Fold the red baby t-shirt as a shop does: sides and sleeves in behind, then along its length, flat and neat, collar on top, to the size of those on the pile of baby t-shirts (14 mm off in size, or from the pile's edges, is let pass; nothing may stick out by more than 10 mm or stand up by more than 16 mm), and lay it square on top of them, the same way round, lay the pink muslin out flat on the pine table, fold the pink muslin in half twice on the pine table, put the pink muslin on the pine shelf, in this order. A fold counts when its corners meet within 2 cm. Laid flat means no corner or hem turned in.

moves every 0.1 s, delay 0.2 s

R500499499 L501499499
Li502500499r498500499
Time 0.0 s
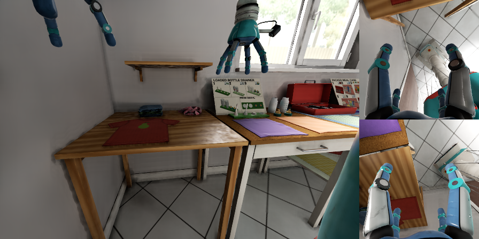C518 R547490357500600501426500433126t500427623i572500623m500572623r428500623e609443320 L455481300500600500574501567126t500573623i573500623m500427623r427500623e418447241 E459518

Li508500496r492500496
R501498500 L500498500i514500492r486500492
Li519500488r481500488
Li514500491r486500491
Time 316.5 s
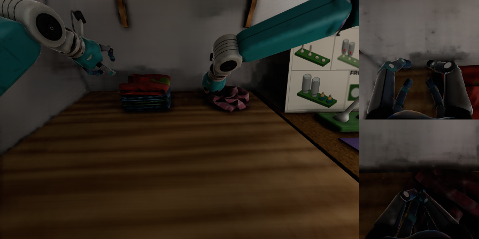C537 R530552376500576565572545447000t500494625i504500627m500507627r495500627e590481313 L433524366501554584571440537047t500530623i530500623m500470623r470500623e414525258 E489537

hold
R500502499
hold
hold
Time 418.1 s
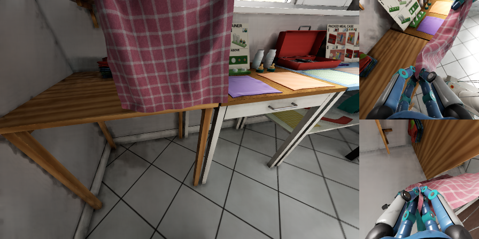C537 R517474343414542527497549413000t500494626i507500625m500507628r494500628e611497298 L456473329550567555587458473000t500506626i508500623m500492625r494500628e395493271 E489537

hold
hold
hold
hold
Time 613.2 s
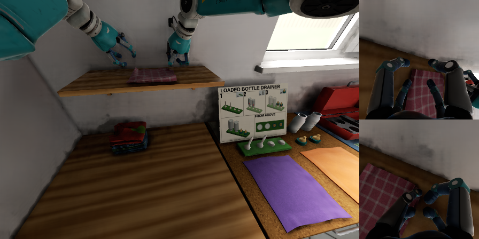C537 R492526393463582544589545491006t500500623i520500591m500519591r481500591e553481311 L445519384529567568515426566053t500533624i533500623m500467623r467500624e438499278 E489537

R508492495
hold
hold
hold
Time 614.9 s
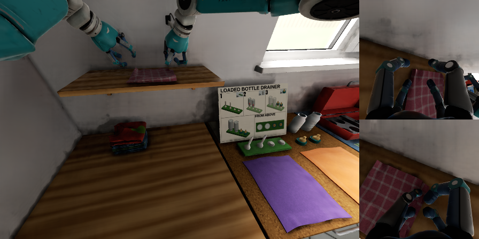C537 R487526388463582544589545491006t500500623i520500591m500519591r481500591e558482312 L445519384529567568515426566053t500533624i533500623m500467623r467500624e437499278 E489537

R492506497
R497506498
R499504498
hold
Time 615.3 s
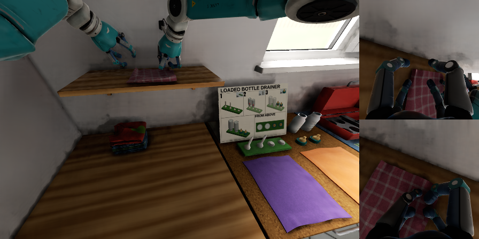C537 R482529387463582544589545491006t500500623i520500591m500519591r481500591e552482310 L445519384529567568515426566053t500533624i533500623m500467623r467500624e437499278 E489537

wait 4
R501499499
hold
hold
hold
R500500499
R500501499
R500502499
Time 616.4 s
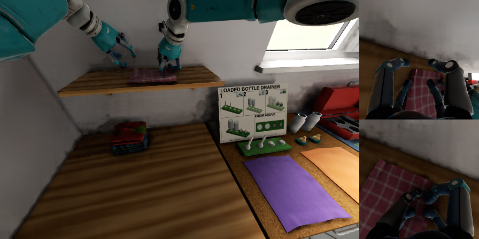C537 R482531387463582544589545491006t500500623i520500591m500519591r481500591e551483310 L445519384529567568515426566053t500533624i533500623m500467623r467500624e437499278 E489537

R501501499
R501500498
hold
R500499499
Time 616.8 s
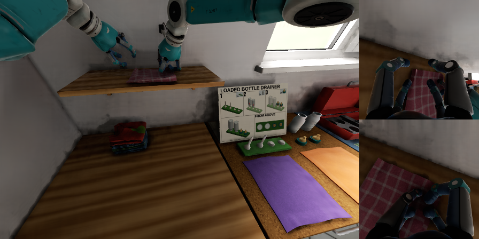C537 R482532387463582544589545491006t500500623i520500591m500519591r481500591e551484310 L445519384529567568515426566053t500533624i533500623m500467623r467500624e437499278 E489537

hold
hold
R501499498
R503499498t500501499
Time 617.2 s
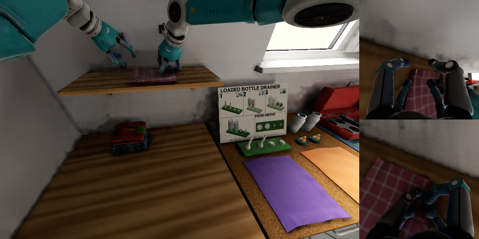C537 R482532387463582544589545491006t500500624i520500591m500519591r481500591e551484310 L445519384529567568515426566053t500533624i533500623m500467623r467500624e437499278 E489537

R504499498
R503498498
R502498498
R502498498
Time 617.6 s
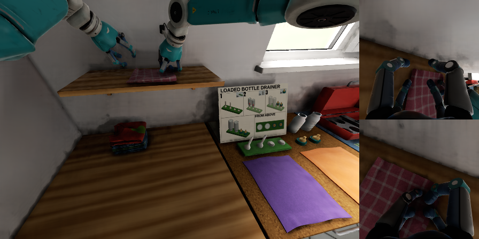C537 R483532387463582544589545491006t500500623i520500591m500519591r481500591e552484310 L445519384529567568515426566053t500533624i533500623m500467623r467500624e437499278 E489537

hold
hold
hold
R500496499 L503498501501502503500t500503500i504500501m500496500r496500500
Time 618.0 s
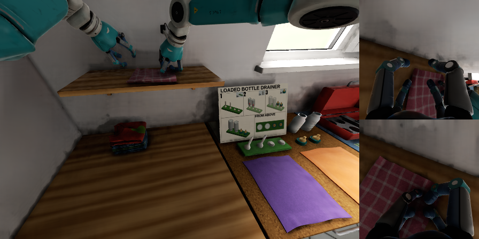C537 R484532386463582544589545491006t500500623i520500591m500519591r481500591e554484310 L445519384529567568515426566053t500533624i533500623m500467623r467500624e437499278 E489537

R500494499t500500501 L506497503503504506500t500506500i506500501m500493500r493500500
R501492499 L510496504505507509500i506500500
R501491499 L512496504505509510500
R500492500 L513497504506509512500
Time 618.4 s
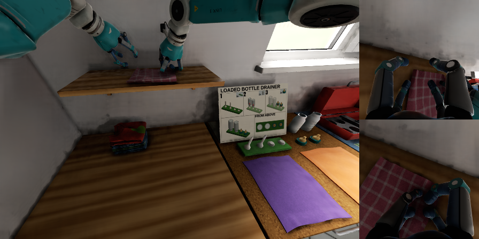C537 R484531386463582544589545491006t500500623i520500591m500519591r481500591e554484310 L447519386528567569522426563061t500537624i537500624m500463623r463500624e438498278 E489537

R500494501t500500499 L513499503506509512500
R500496503501500501500 L513502502506509512500
R500497506 L513502502505509512500
R500498508 L511504502504508511500
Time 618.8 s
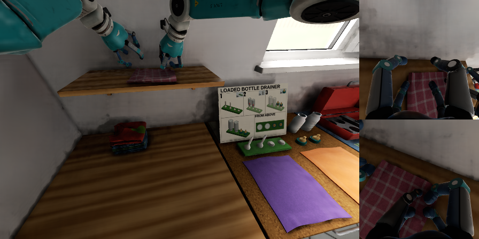C537 R484529387463582544589545491006t500500623i520500591m500519591r481500591e554483311 L452519388526566570543427553065t500539623i540500623m500460623r460500624e439496279 E489537

R500498509 L509504503504506508500
R499501507 L505505503502503504500
R500503506 L503503503
L501501501
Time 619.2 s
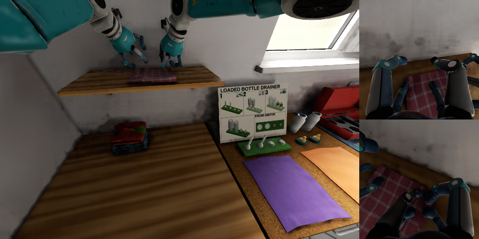C537 R484529391462581544588546491006t500500623i520500591m500519591r481500591e549481310 L456521389524566571558431543065t500539623i540500623m500460623r460500624e441495279 E489537

hold
hold
hold
hold
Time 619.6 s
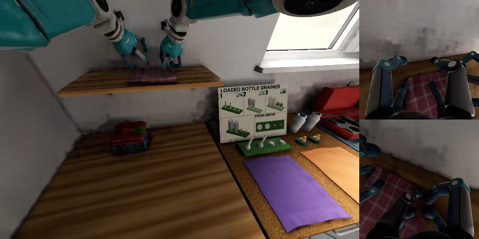C537 R484530392462581544588546491006t500500623i520500591m500519591r481500591e545480309 L457522390524566571559432543065t500539623i540500623m500460623r460500624e441493280 E489537

R500499499 L498501500
L496504500
R500499499 L497505499
R500500500 L500505498
L503503499
